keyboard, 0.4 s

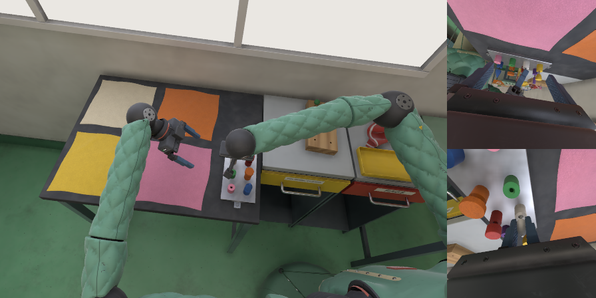R 101 795 445, 4 94 34, -99 0 12, 17. L -49 747 434, 70 70 -9, 13 0 99, 110. Base. Camera 1709, 6 86 51, 100 -7 0

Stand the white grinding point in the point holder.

R> f1 z12
